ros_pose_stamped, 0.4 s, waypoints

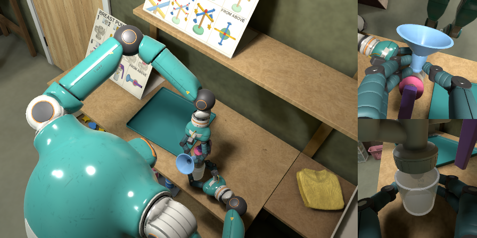R 362 -107 44, 28 91 -31, 96 -30 0, 55, tips 0 -36 145, 12 36 147, -12 37 146. L 324 -103 183, -30 -15 -94, -20 98 -10, 14, tips 0 16 144, 12 -16 146, -12 -15 146. Base. Camera -212 -392 1176, 51 35 -79, 62 -78 6
right_pose: {position: {x: 0.3623, y: -0.1073, z: 0.0436}, orientation: {x: -0.651, y: -0.482, z: -0.472, w: 0.346}}
right_gripper: {position: 0.0549}
right_thumb: {thumb_x: 0.0000, thumb_y: -0.0358, thumb_z: 0.1451}
right_index: {index_x: 0.0115, index_y: 0.0356, index_z: 0.1465}
right_middle: {middle_x: -0.0115, middle_y: 0.0368, middle_z: 0.1459}
left_pose: {position: {x: 0.3236, y: -0.1027, z: 0.1832}, orientation: {x: 0.090, y: -0.981, z: 0.063, w: 0.159}}
left_gripper: {position: 0.0144}
left_thumb: {thumb_x: 0.0000, thumb_y: 0.0163, thumb_z: 0.1442}
left_index: {index_x: 0.0115, index_y: -0.0158, index_z: 0.1463}
left_middle: {middle_x: -0.0115, middle_y: -0.0147, middle_z: 0.1458}
base: {forward: 0.0000, left: 0.0000, turn_left: 0.000}

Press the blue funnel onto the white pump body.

right_pose: {position: {x: 0.3622, y: -0.1073, z: 0.0435}, orientation: {x: -0.652, y: -0.482, z: -0.472, w: 0.347}}
right_gripper: {position: 0.0401}
right_thumb: {thumb_x: 0.0000, thumb_y: -0.0092, thumb_z: 0.1373}
right_index: {index_x: 0.0115, index_y: 0.0149, index_z: 0.1420}
right_middle: {middle_x: -0.0115, middle_y: 0.0133, middle_z: 0.1404}
left_pose: {position: {x: 0.3259, y: -0.1034, z: 0.1805}, orientation: {x: 0.126, y: -0.976, z: 0.058, w: 0.171}}
left_gripper: {position: 0.0001}
left_thumb: {thumb_x: 0.0000, thumb_y: -0.0128, thumb_z: 0.1278}
left_index: {index_x: 0.0115, index_y: 0.0091, index_z: 0.1345}
left_middle: {middle_x: -0.0115, middle_y: 0.0075, middle_z: 0.1352}
base: {forward: -0.0001, left: 0.0000, turn_left: 0.000}
